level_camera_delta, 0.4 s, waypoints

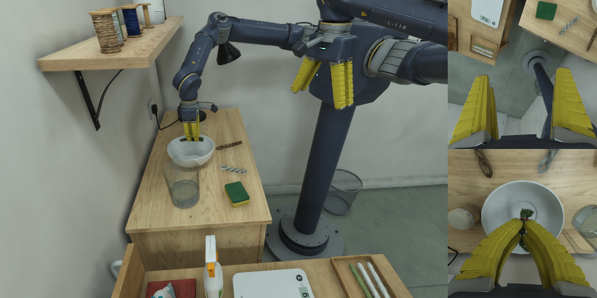R -135 505 822, 1 100 0, -4 0 -100, 0. L 243 237 572, 0 100 0, -54 0 84, 110. Camera 625, -1 56 83, 100 2 0

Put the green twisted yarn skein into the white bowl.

R487502497499500501500 L500500500500500500500
